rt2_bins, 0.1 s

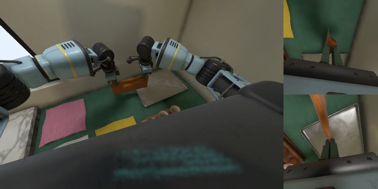R 547 -168 171, 9 -1 -100, 100 -2 9, 2. L 546 24 172, 10 -2 -99, 99 -2 10, 9. Base. Camera 115 -21 608, 56 -17 -81, -29 -96 0

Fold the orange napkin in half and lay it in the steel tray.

0 128 128 128 128 128 128 248 128 128 128 128 128 128 242 130 116 122
